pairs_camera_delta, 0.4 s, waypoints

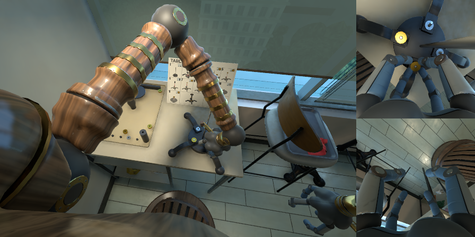R 557 394 660, 0 55 84, -95 -26 17, 80, tips 0 -50 179, 50 0 179, 0 50 179, -50 0 179. L 169 143 829, -13 29 95, 2 -96 29, 27, tips 0 22 178, 25 0 179, 1 -24 178, -24 1 178. Base. Camera 1702, 0 -55 -84

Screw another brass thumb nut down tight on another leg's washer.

R: position x=+0 y=+0 z=+0 rotation rx=+0.0 ry=+0.1 rz=+0.0 grip=-1 thumb thumb_x=+0 thumb_y=+0 thumb_z=+0 index index_x=+0 index_y=+0 index_z=+0 middle middle_x=+0 middle_y=+0 middle_z=+0 ring ring_x=+0 ring_y=+0 ring_z=+0 | L: position x=+0 y=+0 z=-2 rotation rx=+0.4 ry=-1.6 rz=-5.6 grip=+4 thumb thumb_x=+0 thumb_y=+2 thumb_z=+0 index index_x=+1 index_y=+0 index_z=+0 middle middle_x=+0 middle_y=-1 middle_z=+0 ring ring_x=+0 ring_y=+0 ring_z=+0 | base forward=+0 left=+0 turn_left=+0.0
